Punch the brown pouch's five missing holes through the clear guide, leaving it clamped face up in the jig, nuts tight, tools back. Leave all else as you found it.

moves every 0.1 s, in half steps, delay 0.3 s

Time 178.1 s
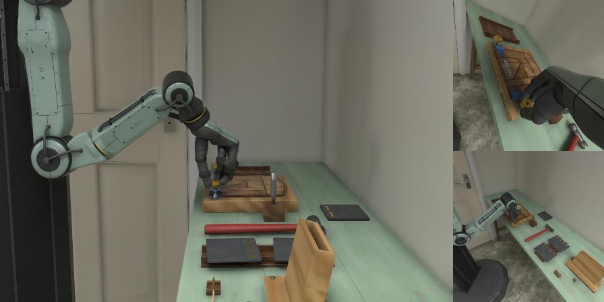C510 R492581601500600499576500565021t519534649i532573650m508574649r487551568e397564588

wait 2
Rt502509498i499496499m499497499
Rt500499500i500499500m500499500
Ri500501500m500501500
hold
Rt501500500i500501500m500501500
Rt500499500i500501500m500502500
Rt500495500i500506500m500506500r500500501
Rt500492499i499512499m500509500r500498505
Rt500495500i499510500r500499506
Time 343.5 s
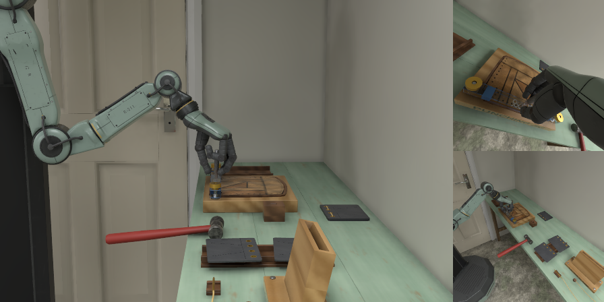C510 R491581633500600500598500480019t520538648i531576650m508576650r486548579e385562623

Ri500496500m500495500
Rt500503500i500495500m500495500
Rt500503500i500495500m500495500
Ri500495500m500495500
Rt500503500i500495500m500495500
Rt499503501i500495500m500501500
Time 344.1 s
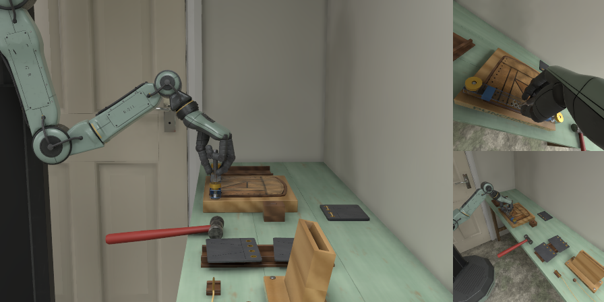C510 R491581633500600500598500480010t520541648i531570650m508570650r487548579e385562623

Rt500501499i500499499m500499499
Rt500505498i499498498m500497498r500500498
Rt501506498m499495498r500500496
hold
Rr500500496
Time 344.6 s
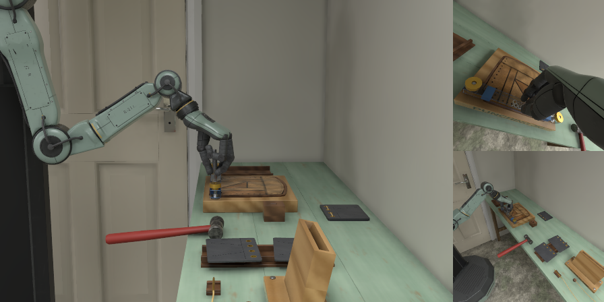C510 R491581633500600500598500480005t520542649i531566650m508567650r487548579e385562623

Ri499497499m500497499r500500497
Rr500500497
R500498500t500506498r500501497
R500488500
R500476500r500501497
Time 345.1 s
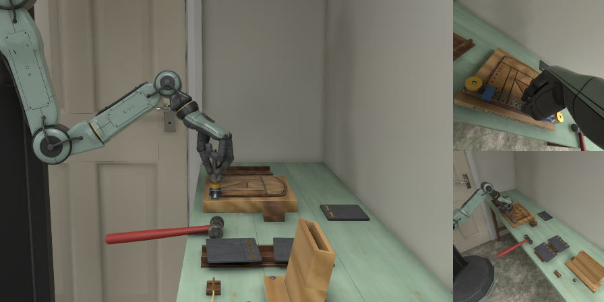C510 R491581633500600500598500480003t520544648i530566649m508566650r487548574e385562623

R500468498
R500468494t499505498m500496498r500501498
R501482486t499506498i499496499r500501498
R501498480t499507498m500495498r500501498
R501504486t500508498i499496499r499501499
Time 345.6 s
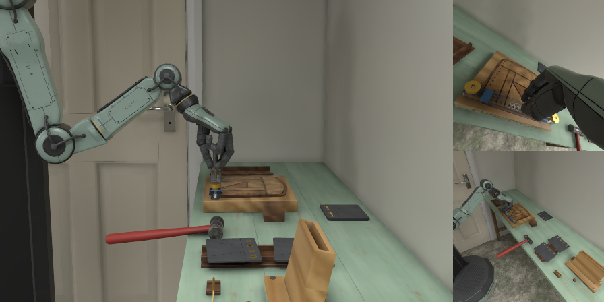C510 R491576633500600500598500481003t520544648i530566649m508566650r487550570e387561623

hold
R500500500t500509497r500501500
Ri500496499
hold
R500504500
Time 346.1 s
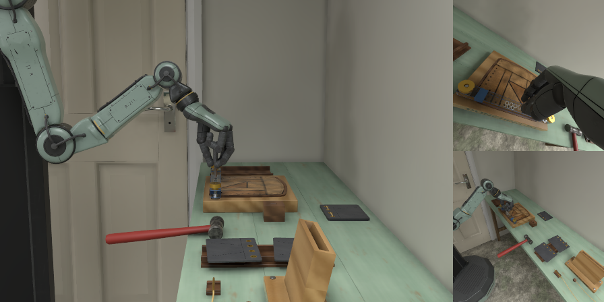C510 R492575630500600500598500481003t520544648i530565650m508565650r486551568e388561623

R500508500
R500510500
R500510500
R498512500
R498512500
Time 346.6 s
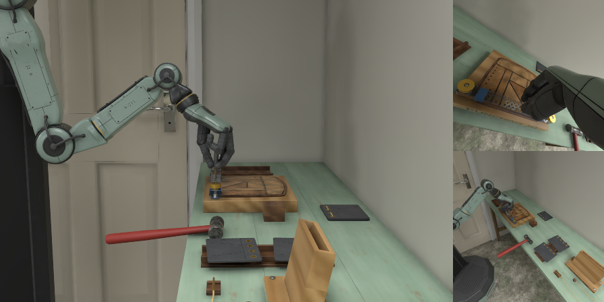C510 R492576630500600500598500481002t520545648i531565650m508565650r486552567e387561623

R500512500
R500510500
R500510500
R500508500
R498504500
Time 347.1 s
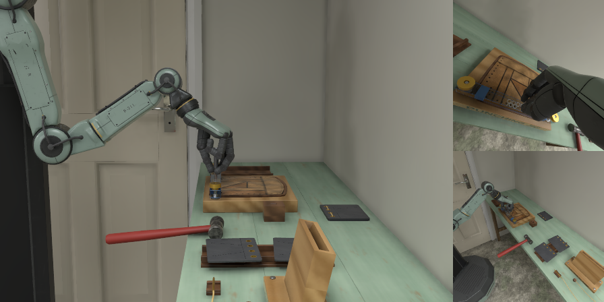C510 R492579630500600500598500480002t520545648i531565650m508565650r486552567e386562622

hold
R500500500t499508498
hold
Rt499505498i499497499m500496498
Rt500502500i500499500m500499500
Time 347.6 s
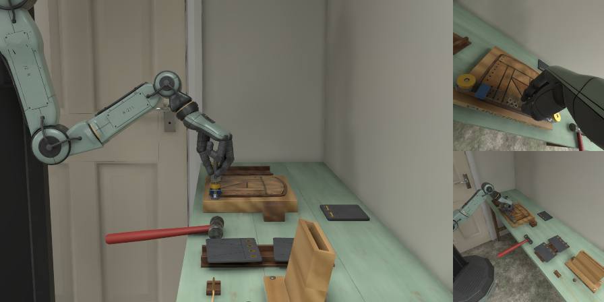C510 R492581630500600500598500480002t520545648i531565650m508565650r486552567e385562622

Rt500500499i500501500m500501500
Rt500500499
Rt500499500i500502500m500501500
Rt500499500m500501500
Rt500497500i500504500m500504500
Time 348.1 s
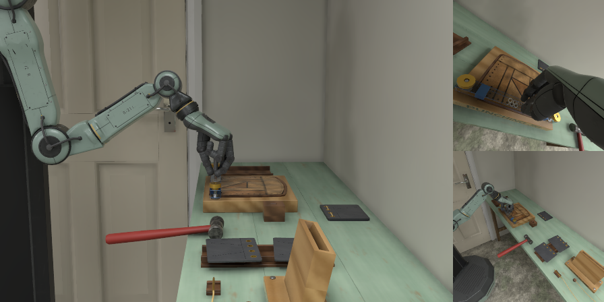C510 R492581630500600500598500480004t520543648i531565650m508566650r486552567e385562622

Rt500493500i500511500m500511500r500498504
Rt500489500i499514499m500515499r500497507
Rt500490501i500511500m500510500r500497508
Rt500495501i500505500m500504500r500499507
Rr500500505
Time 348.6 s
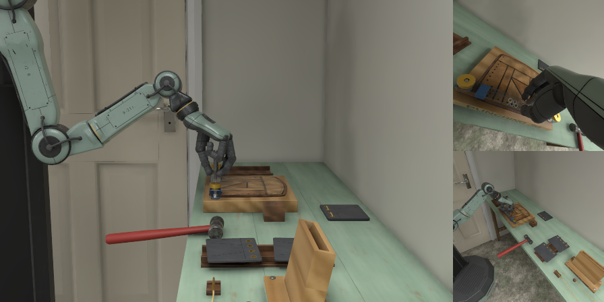C510 R492581630500600500598500480013t520540648i531571650m508571650r487551568e385562622

R500496500t500501500
R500480500r500500502
R500460500
R500436500
R498424496502502500500
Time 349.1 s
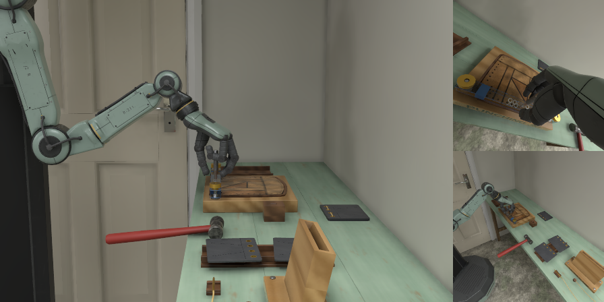C510 R492581630500600500598500480031t520531649i531581650m508581650r487549579e385562622

R500434474506508502500
R497460448510518507500
R494498415515530509500
R489528393519538509500
R480542384521542509500
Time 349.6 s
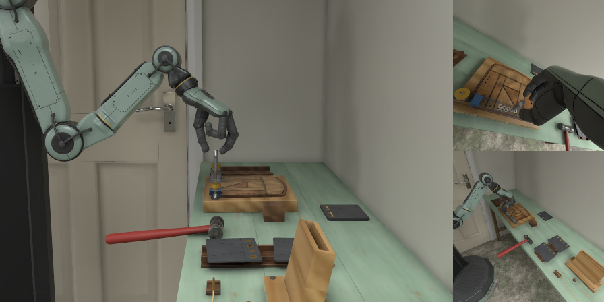C510 R491563626499600503597501476031t520531649i531581650m508581650r487548580e393560622

R473542386522544507500
R469540392520544507500
R463540393520544505500
R457540397522546505500
R450538401522546505500
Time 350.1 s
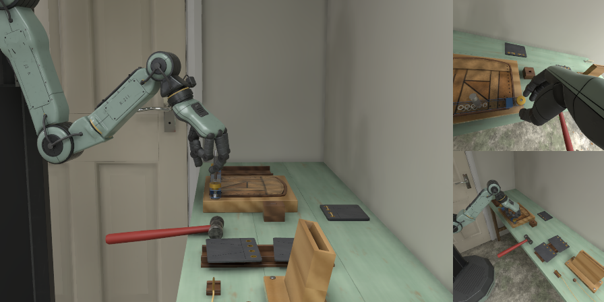C510 R486572597496597524581517444031t520531649i531581650m508581650r487548580e393560614

R444536402522546503500
R440536406522546503500
R436536414522546503500
R433534419522546501500
R435530428520544501500
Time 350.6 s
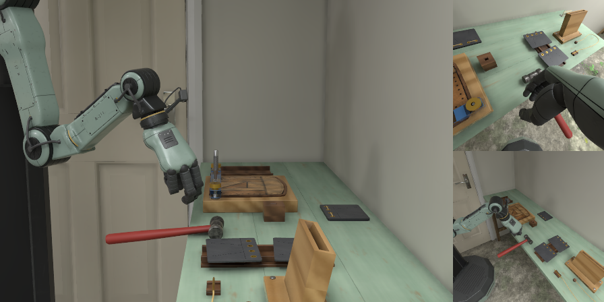C510 R473582570507589545549536421031t520531649i531581650m508581650r487548580e386561607

R440526438516538501500
R453520455512528501500
R466514470510520501500
R479510483506514500500
R489506491
